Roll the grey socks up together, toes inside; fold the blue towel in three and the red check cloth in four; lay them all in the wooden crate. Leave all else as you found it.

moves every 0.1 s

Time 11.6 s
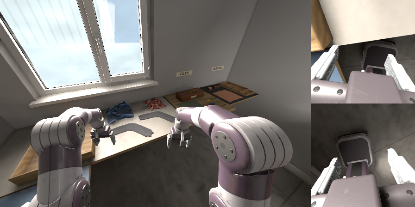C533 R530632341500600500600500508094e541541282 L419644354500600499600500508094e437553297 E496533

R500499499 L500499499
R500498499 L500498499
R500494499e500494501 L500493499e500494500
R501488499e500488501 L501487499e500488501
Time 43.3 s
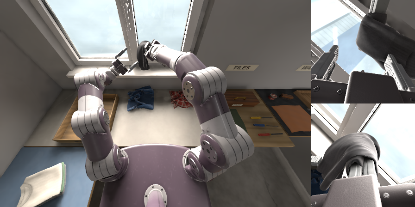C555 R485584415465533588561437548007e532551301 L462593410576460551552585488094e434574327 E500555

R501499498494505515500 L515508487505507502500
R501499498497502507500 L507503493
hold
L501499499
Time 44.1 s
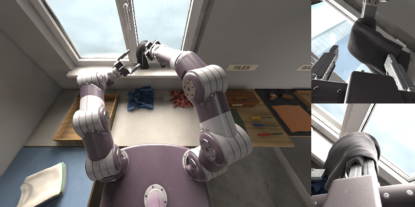C555 R485583415464533587568445549007e532550301 L465594408578460547551585489094e434576328 E500555

hold
R501499498
R501499498500501501500
hold
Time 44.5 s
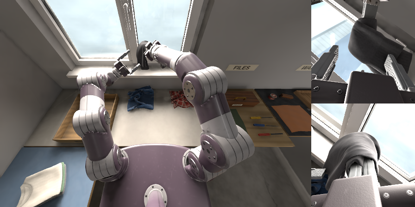C555 R485584415465533588569446548007e532550301 L465594408578460547551585489094e434576328 E500555

hold
hold
hold
hold
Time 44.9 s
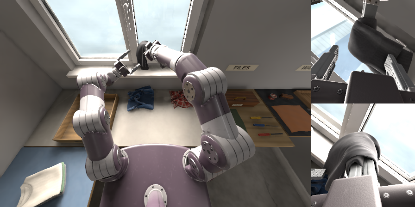C555 R485584415465533588569446548007e532551301 L465594408578460547551585489094e434576328 E500555

R501499499
hold
hold
hold
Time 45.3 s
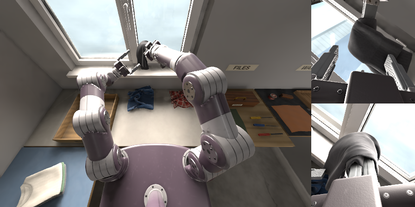C555 R485584415465533588569446548007e532551301 L465594408578460547551585489094e434576328 E500555

hold
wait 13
L507497502
L515495506
L524492510
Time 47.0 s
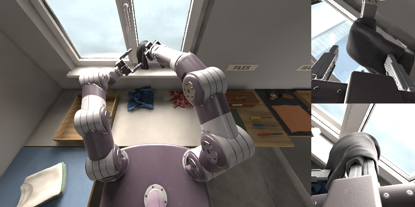C555 R485584415465533588569446548007e532551301 L469593410578460547551585489094e436576329 E500555

L529488513500500501500
L530487514
L528487513
L525487513
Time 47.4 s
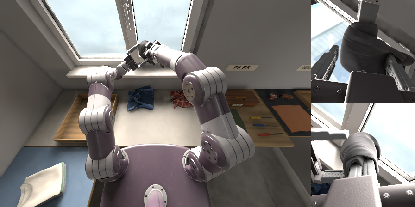C555 R485583415465533588569446548007e532551301 L481588417579460547550586488094e443576331 E500555

L523487512
L519489509
L513493505
hold
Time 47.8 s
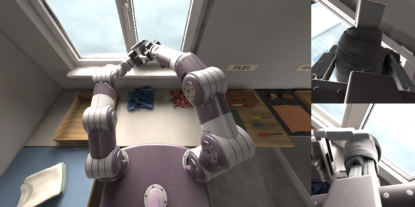C555 R485583415465533588569446548007e532551301 L487585421579460547550586489094e447577332 E500555

L502498499
hold
hold
hold
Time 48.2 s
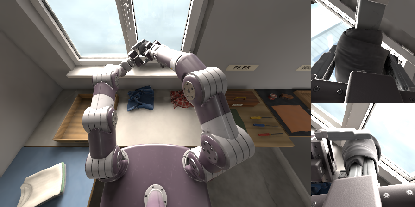C555 R485583415465533588569446548007e532551301 L488585421579460547550586489094e447577332 E500555

hold
hold
hold
hold
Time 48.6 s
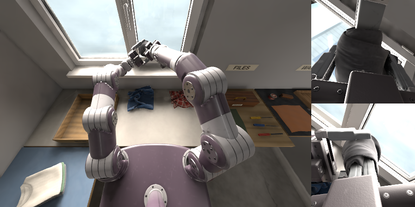C555 R485584415465533588569446548007e532551301 L488585421579460547550586489094e447577332 E500555

hold
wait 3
R500499498500500500507 L501499499500500500490
L501499499500500500490
L500499498500500500490
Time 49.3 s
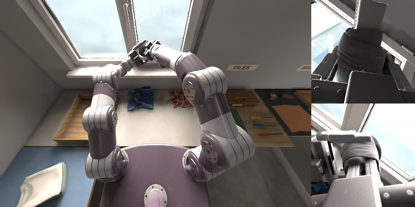C555 R485583415465533588569446548013e532551301 L488585421579460547550586489084e447577332 E500555

L500499498500500500490
L501498499500500500490
L501499499500500500490
L501499498500500500490
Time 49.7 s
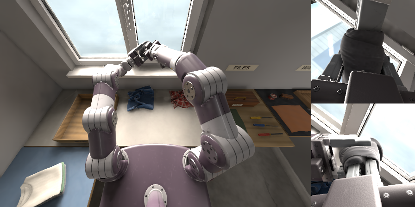C555 R485584415465533588569446548013e532551301 L488584421579460547550586488064e447577332 E500555

L501499498500500500490
L501499498501500500490
L501500498501500500490
R500498499 L501500499500500500490
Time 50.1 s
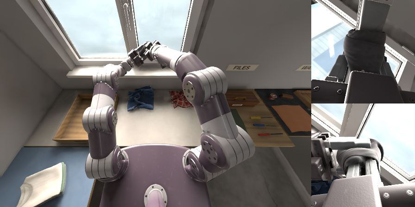C555 R485584414465534587569446548014e532551301 L487584421578459547551585489046e447577332 E500555

L502501498500501500490
L502501498500501501490
R499496499501499501497 L502501498500500501490
R499497500501499500493 L502501497500500501490
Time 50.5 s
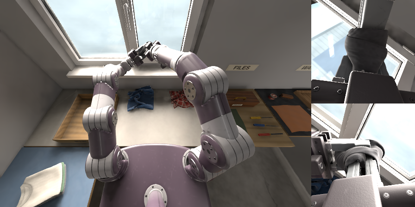C555 R485584414464534587569446549011e532549300 L487584422578460547551585489035e447577332 E500555

L503500496500500501490
R499498502501500500507 L503500496500501500490
R499498502 L503500495501501500490
L503499495501501501490
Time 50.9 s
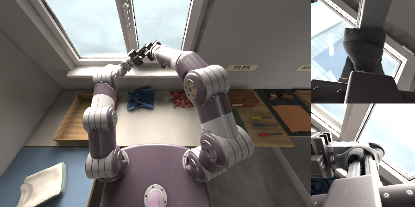C555 R485584414464534587568446549012e532549300 L487585422578460547551585488024e447577333 E500555

L504498496501501501490
L504498496501501500490
R499500502 L503498495501500500490
R500500501 L503498495501500501490
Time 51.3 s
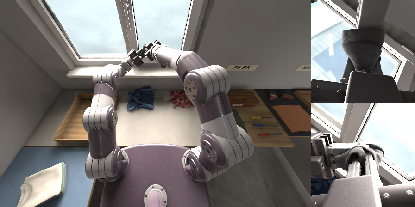C555 R485583413464533587568446549012e532549300 L487585422578460548551585488020e447577332 E500555

R500499500 L503497496501501501490
R501498498 L503497496
R503497492
R506496486 L502498497501500500500
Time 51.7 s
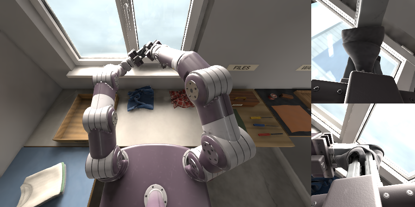C555 R486582412464533587569446549012e533548298 L487585421579460547550586488018e447577332 E500555

R508493479
R510490474
R510489472 L501499498
R510491473
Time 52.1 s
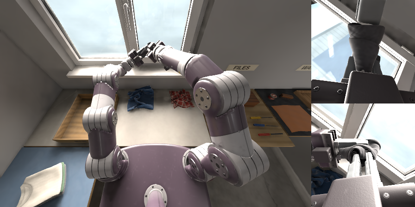C555 R490579403464533587569446548013e537545289 L488584421579460547550586489018e447577333 E500555

R508493478
R505495485
R502497492
hold
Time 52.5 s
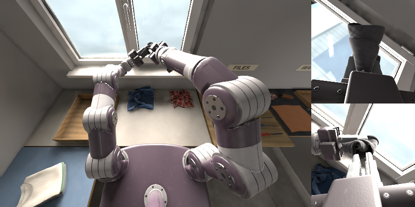C554 R493577396464533587569446548013e539543283 L488584421579460547550586489018e447577333 E500555

R500500498
hold
L500498499
L493494501499495499500
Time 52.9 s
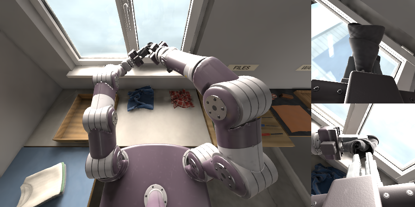C555 R493577396464533587569446549013e539543282 L488584421579460547550586489018e447577333 E500555

L484489503497488498500
L470485502494478497500
L455484501491470497500
R504503497500500495500 L443489497488467497500
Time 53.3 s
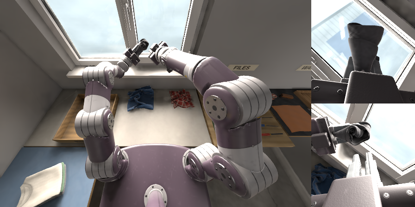C555 R493577396464533587568446549013e539543282 L475579422559462571556583497018e446564323 E500555

R510510498499500487500 L438497492486467497500
R519519500497499476500 L433502491486469497500
R526526501496499466500 L432505493487472496500
R530526504496498460500 L432506493488475494500
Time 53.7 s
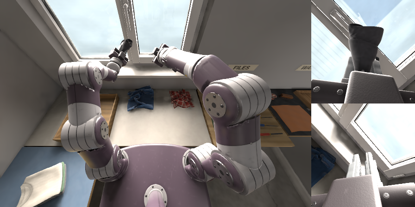C554 R500585397476546586546428552013e539542284 L447580419521477595558581507018e445551310 E500555

R532521506498496457500 L431508490489476493500
R526511509502492457500 L432509485489477493500
R519501512505488457500 L434511480489477491500
R512496514507486458500 L439515476488479490500
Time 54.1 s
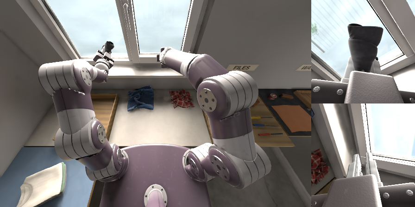C554 R511590401498552586488415551013e537544288 L418584413486494599564576514018e441547302 E500555

R507493515508484459500 L445522473486480489500
R502490516509482459500 L454535474481483489500
R499489517509482459500 L465546475477488488500
R495490516508483459500 L475554474474491487500
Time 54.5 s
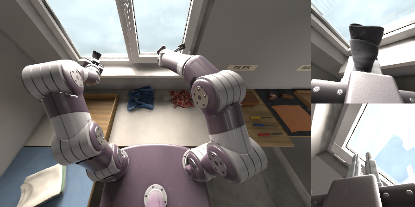C554 R512587408503540592430436530013e535547293 L398599402466523591572568510018e439544298 E500555

R492490515509483459500 L481560470471493486500
R489491513509482460500 L487560465470494485500
R486492512509481460500 L490556458470493484500
R482494510509481461500 L495550452471492484500
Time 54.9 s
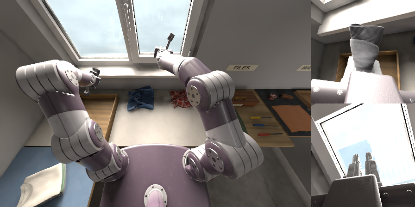C554 R507584415498526596401488501013e534551297 L392625387467566568586551492018e435545298 E500555

R479496508509481461500 L498545450472492483500
R476499506510481461500 L495537458478487482500
R474502505510480461500 L491531469485480481500
R472506503510480461500 L484524483493471482500
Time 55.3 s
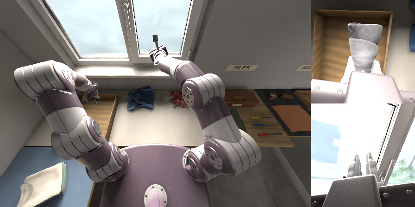C554 R496584418483517597415547476013e532556300 L389642369478590537597524498018e430547301 E500555

R473510501509480462500 L480519494499465484500
R476517497505481465500 L478518498502462486500
R481527493500482469500 L477517498504461487500
R490539489491487476500e499509504 L478516498504463489500e490511506
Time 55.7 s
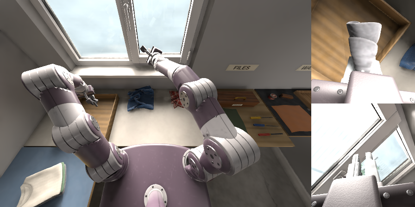C555 R486592418466523591459584463013e532563302 L380651368481594527587503550017e423554307 E500555

R500547485483493483500e499501503 L479515498503466490500e483516511
R503547482480496488500 L480515500503469491500
R506542481481499490500 L480513503503473493500
R507537480481499492500 L481511506504477495500
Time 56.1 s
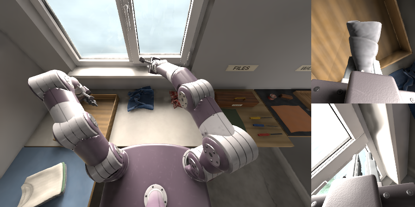C554 R486613411468553579480578440013e531564304 L370658368482596522555491583017e416562311 E500555

R509535479481500492500 L480510506504478495500
R512541470477499490500 L471514510505472494500
R517547458471499488500 L461520515506465493500
R519547450468499487500 L457525515507462493500
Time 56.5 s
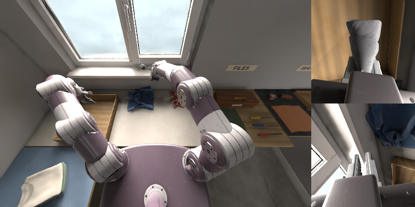C554 R491631398477580555492555417013e530563306 L357665373483596520515482597017e407575316 E500555

R520540449469499487500 L461527513507465495500
R518529456474499490500 L471530513507472497500
R513517468482499493500 L483532516507482500500
R508509482490499496500 L492534521508491503500
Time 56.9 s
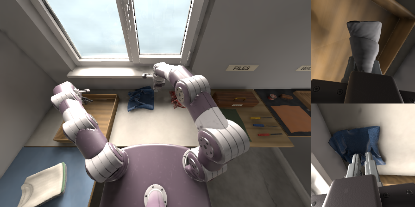C555 R499644381491597522499522403013e530563308 L344679379480596521474474593017e400597320 E500555

R503502493 L499534525510497505500
L502533528511499507500
Re494470514 L502528528512500508500e504521505
L501523525512501509500
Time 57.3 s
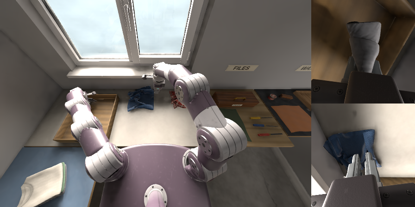C554 R499645380492598519500519402013e528560310 L343693390471590533475459588017e401611324 E500555

L502522522512500508500
L501514517510500506500
L502508509507501504500
L502502504504501503500
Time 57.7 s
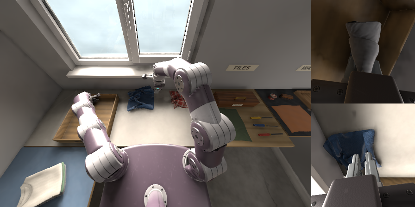C555 R499644379492598519500519402013e528555311 L343700397464582544479447582017e403619324 E500555

R501499499
L502499500
hold
hold
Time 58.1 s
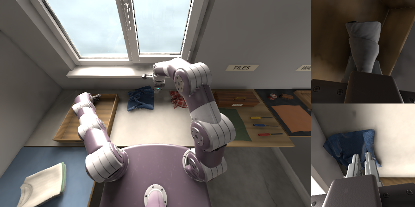C555 R499644379492598519500519402013e528555312 L344701398463581545480446582017e404620325 E500555

hold
L501498499501499500500
hold
L501498500
hold
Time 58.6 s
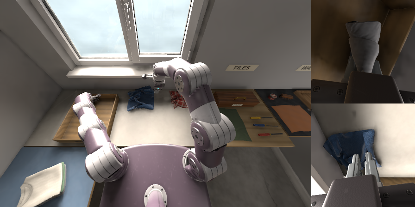C555 R499644379492598519500519402013e528555312 L344701398463581545480445581017e404620325 E500555

hold
hold
R501499499500500500487 L501498499501500500540
L501498499501500500540
L501498499500500500533
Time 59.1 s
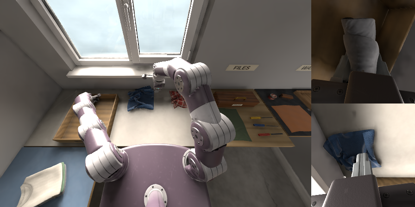C555 R499644379492598519500519402000e528555312 L343700398463581546480445581055e404620325 E500555

L501498498500500500500
hold
hold
R500502500
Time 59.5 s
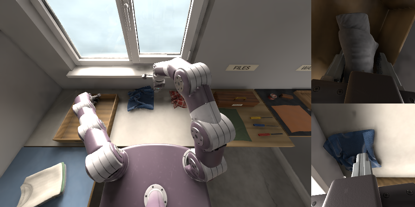C555 R499644379492598519500519402000e528555312 L343700398463581545480445581058e404620325 E500555

R498508503 L503495498
R496517508 L504492496
R492530515 L505487493
R489542519 L507482491
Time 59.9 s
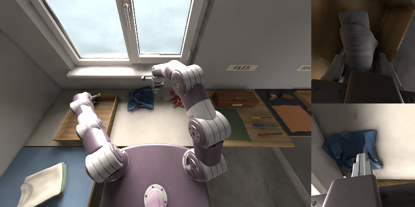C554 R497652383493598519500519402000e525561317 L344698397463581546480445581058e403613325 E500555

R487552523 L509474489
R486559524 L510467488
R487562522501500501500 L512462487
R489559519 L517462488498501499500
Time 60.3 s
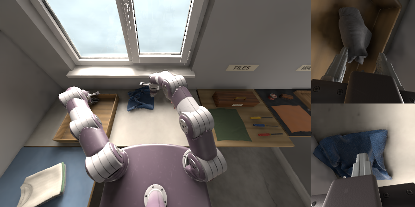C555 R491677393493598518500518402000e520583329 L349685392463581546480445581058e405594324 E500555

R491555514500500501500 L527467488495503499500
R494549509499501500500 L538475488493505498500
R497541502498501499500 L550486488490506497500
R499532496498500499500 L558495488487508496500
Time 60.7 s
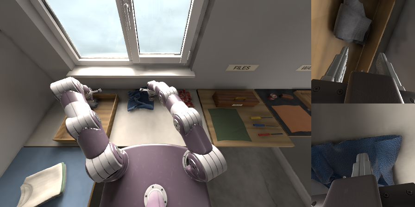C555 R487698397494599515499515401000e516606334 L364675388468586540484453587058e412578323 E500555

R500523488498499499500 L565501488486509495500
R501515480497500499500 L567506489486509494500
R502508473495500498500 L568509488487510494500
R503504468493500497500 L567512488487510494500
